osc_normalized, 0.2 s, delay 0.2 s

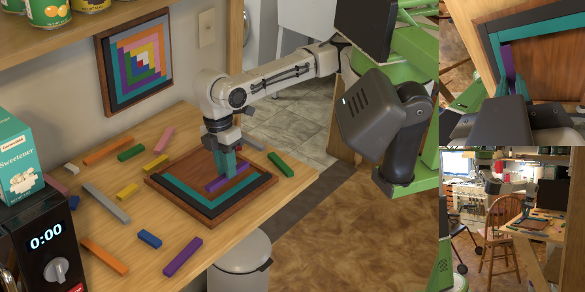R 507 -308 1058, -9 19 -98, 43 -88 -21, 19. Base. Camera 878 679 1921, -27 -75 -60, -94 34 0

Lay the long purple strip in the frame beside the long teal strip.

[0.000, -0.001, -0.074, 0.000, 0.000, 0.000, 1.00, 0.000, 0.000, 0.000]
